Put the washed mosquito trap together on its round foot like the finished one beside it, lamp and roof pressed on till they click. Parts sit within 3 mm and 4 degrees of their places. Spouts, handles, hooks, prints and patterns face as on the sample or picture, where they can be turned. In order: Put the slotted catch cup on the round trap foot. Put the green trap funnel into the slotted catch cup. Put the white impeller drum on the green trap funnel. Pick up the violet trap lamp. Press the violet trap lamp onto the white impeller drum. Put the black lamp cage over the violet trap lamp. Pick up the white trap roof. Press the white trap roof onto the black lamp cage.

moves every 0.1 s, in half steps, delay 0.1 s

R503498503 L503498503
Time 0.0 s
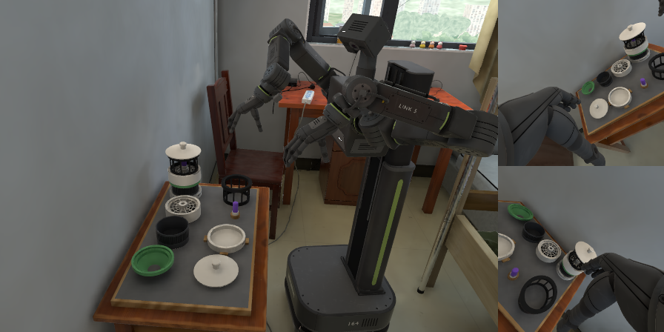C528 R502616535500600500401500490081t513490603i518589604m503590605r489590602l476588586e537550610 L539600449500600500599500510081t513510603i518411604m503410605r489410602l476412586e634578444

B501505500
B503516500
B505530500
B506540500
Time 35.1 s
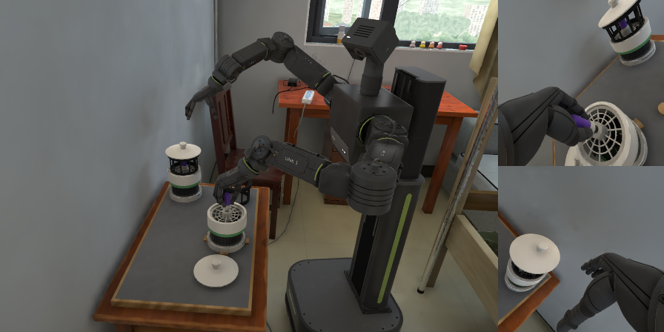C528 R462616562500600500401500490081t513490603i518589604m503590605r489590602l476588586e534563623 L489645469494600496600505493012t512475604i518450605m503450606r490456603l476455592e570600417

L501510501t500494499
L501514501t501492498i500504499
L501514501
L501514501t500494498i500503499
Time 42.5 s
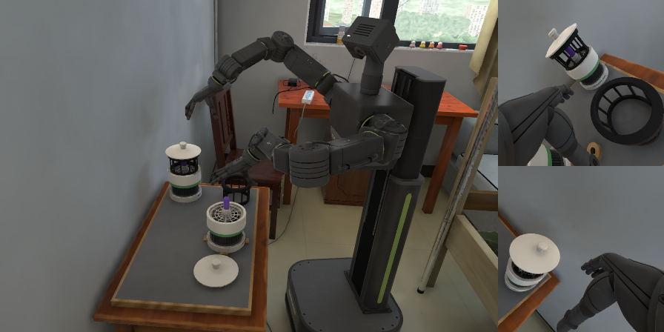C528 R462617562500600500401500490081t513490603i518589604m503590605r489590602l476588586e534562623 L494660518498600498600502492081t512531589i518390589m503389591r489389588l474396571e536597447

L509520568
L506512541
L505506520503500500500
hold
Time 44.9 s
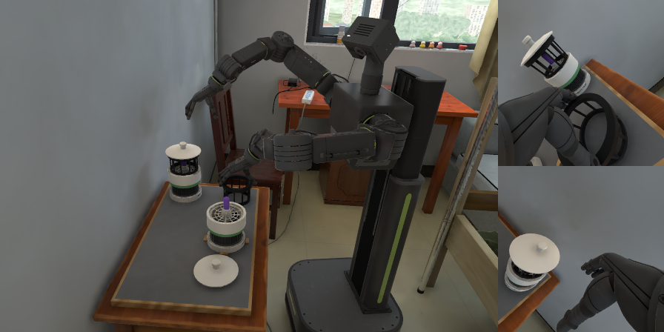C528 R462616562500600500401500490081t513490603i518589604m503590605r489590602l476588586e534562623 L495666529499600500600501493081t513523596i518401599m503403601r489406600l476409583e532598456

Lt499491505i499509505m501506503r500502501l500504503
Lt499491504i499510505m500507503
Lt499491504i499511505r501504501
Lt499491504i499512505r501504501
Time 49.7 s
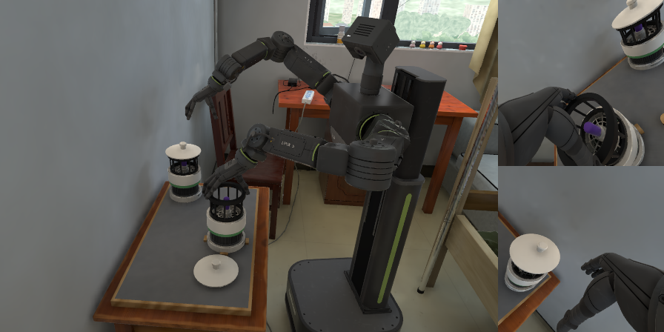C528 R462616562500600500401500490081t513490603i518589604m503590605r489590602l476588586e534562623 L489640470500600500600500504081t512521598i518402599m504403602r489407601l476412586e568587419

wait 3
Lt498491504i499505502m500503501r501506502
L503496500t501500500i500500501m500500501r500500501
Lt500501499i500499499m500499499r500499499l500499499
L501494501t499501499i500499499m500498498r500499499l500498499
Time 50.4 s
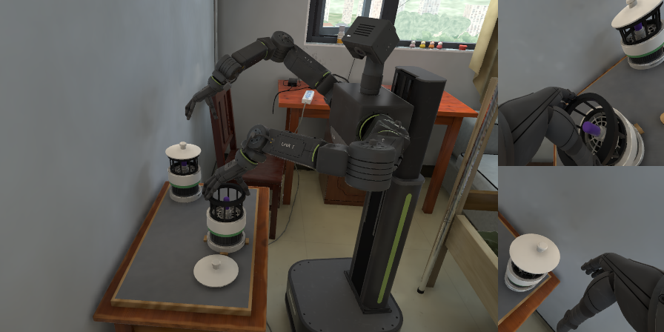C528 R462616562500600500401500490081t513490603i518589604m503590605r489590602l476588586e534562623 L489640470500600500600500504081t513522598i518400599m504402602r489406601l476412586e568587419

L501488501t497502498i500499498m500498497r500498498l500496498
L500480497t498502498i500498498m500497498r500498498l499495496
L499482482500502500500t500506494i500493494m500492494r501492494l500491493
L497492459500504500500t502506494i500492494m500491493r501489492l499488490
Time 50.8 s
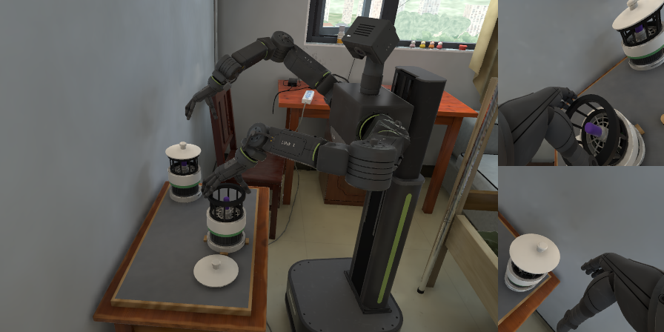C528 R462616562500600500401500490081t513490603i518589604m503590605r489590602l476588586e534562623 L489638469500600500600500504081t511526595i518398596m503398598r489402598l476409583e569587419

L494508435500506500500r500491493e527512485
L491524415500508500500r500493494e533516483
L488538399500508500500l499496495
L487548392500508500500t500500501i499500500
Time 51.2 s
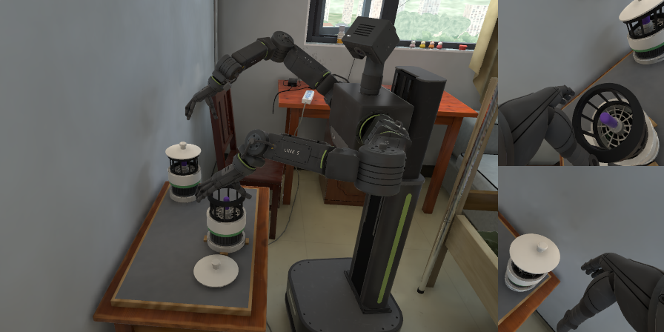C528 R462616562500600500401500490081t513490603i518589604m503590605r489590602l476588586e534562623 L487640457500600500600500500081t513530590i518391591m503391592r490392590l475399574e574589416

L488558393499508501500
L489570401499506501500
L491580420499506501500
L493586440499506501500
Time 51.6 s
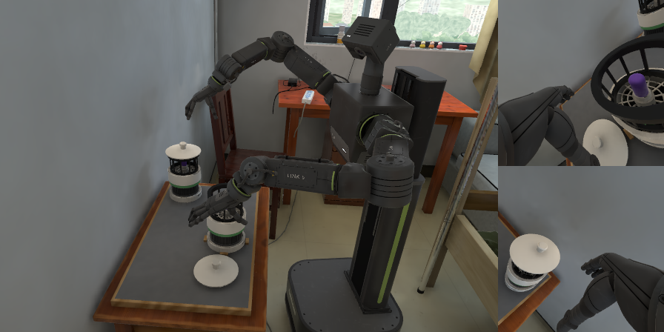C528 R462616562500600500401500490081t513490603i518589604m503590605r489590602l476588586e534562623 L485651441500600500600500496081t513530591i517392591m503391592r490391589l475398574e578595414

L497576465500506500500
L499560482
L502536493499504501500
L503516500499502501500
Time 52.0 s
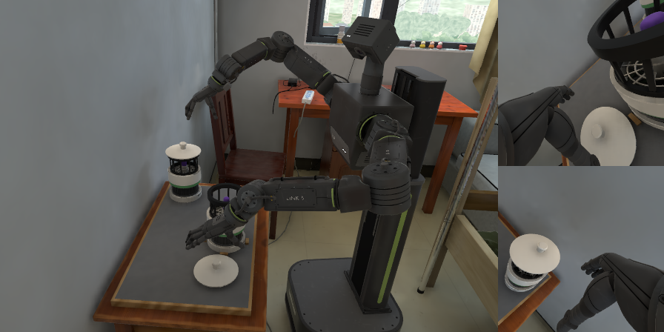C528 R462616562500600500401500490081t513490603i518589604m503590605r489590602l476588586e534562623 L484662436500600500600500493081t513530591i517392591m503391592r490391589l475398574e577598414

hold
hold
hold
L501504501t500495504i500507505m500505504r500505504l501506506
L501510501t500490507i500512509m500511508r500510508l501511510e490498504
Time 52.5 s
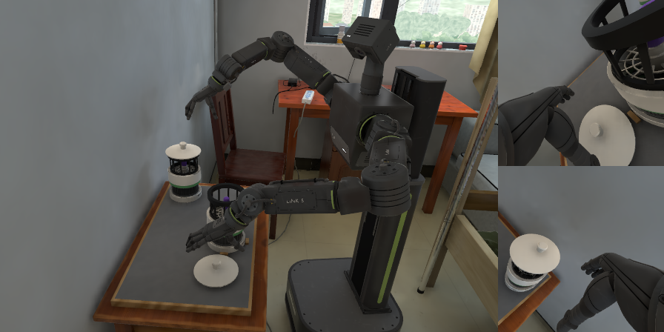C528 R462616562500600500401500490081t513490603i518589604m503590605r489590602l476588586e534562623 L484663436500600500600500493081t513530591i517392592m503391592r490391589l475398573e577598414

L501514501t500489508i500513509m500512509r500511508l501511510e490496504
L501514501t500492505i500513508m500512508r500511508l501510507
L501514501t500494503i500514506m500512506r500512506l500510506
L501516501t500496502i500513504m500512504r500512504l500510505
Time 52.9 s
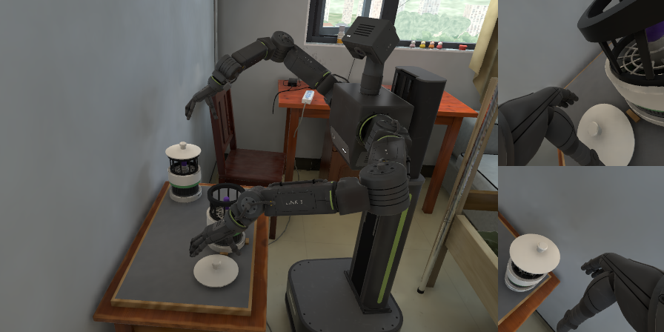C528 R462616562500600500401500490081t513490603i518589604m503590605r489590602l476588586e534562623 L484665436500600500600500493081t513519599i517407602m504405602r490404599l477412585e576598414

L501516501t500494503i500511502m500512502r500512502
L501518501t500493504i500508501m500511501r500510501l501506503
L501526501t500492503i500511500m500512500r500512500l500509502
L503534503t500489502i500512500m500512500r500513500l500513502
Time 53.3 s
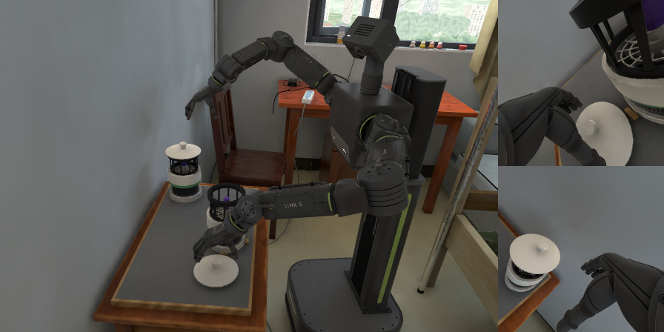C528 R462616562500600500401500490081t513490603i518589604m503590605r489590602l476588586e534562623 L484668436500600500600500493079t512512603i517421605m504420606r490419602l477421590e575599414

L503534503t500488502i500511500m500512500r500512500l500515501
L503530500t500489500i500512500m500512500r500512500l500512500
L501518501t500490500i500512500m500512500r500512500l500512500
L501510501t500491500i500512500m500513500r500512500l500510500
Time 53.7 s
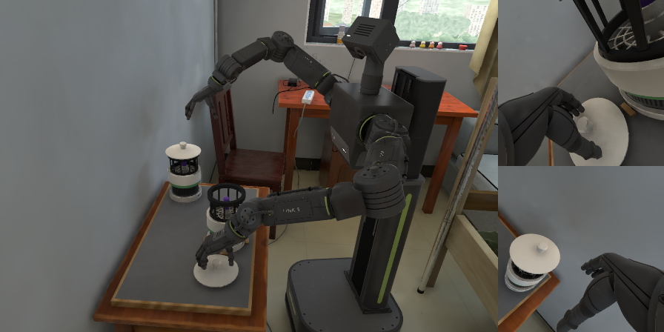C528 R462616562500600500401500490081t513490603i518589604m503590605r489590602l476588586e534562623 L484673436500600500600500493050t513498605i517436606m504435606r490434602l477439592e574601415

Lt500490500i500512500m500513500r500512500l500505500
Lt500490500i500506500m500506500r500505500l500504500
Lt500489500i500505500m500505500r500505500
Lt500488500r500503500
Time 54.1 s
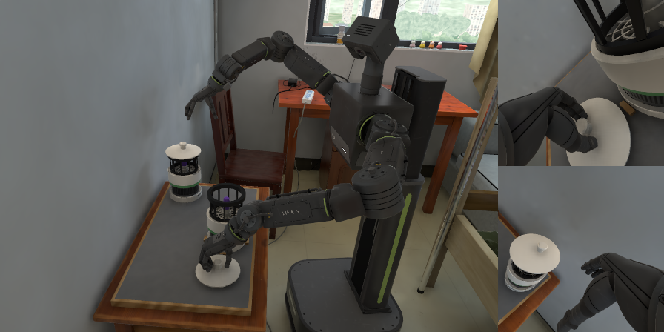C528 R462616562500600500401500490081t513490603i518589604m503590605r489590602l476588586e534562623 L484674436500600500600500493028t513488605i517448606m504447606r490446602l476446592e574601415

Lt500489500m500501500
Lt500493498i500505498m500504498r500508500l501506500
Lt501487496i500508497m500505498
L501498501t502481493i500511496m500507498
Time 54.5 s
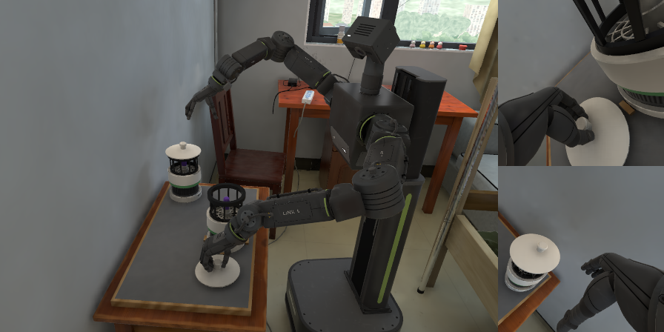C528 R462616562500600500401500490081t513490603i518589604m503590605r489590602l476588586e534562623 L484674436500600500600500493016t513478605i517451605m504449605r490452602l477451592e574601415

L501490501t501488497i500507498m500503499
L503478503t501488497i500509498m500504499r500503500l500503500
L501460501i499509497m500505498
L501444501
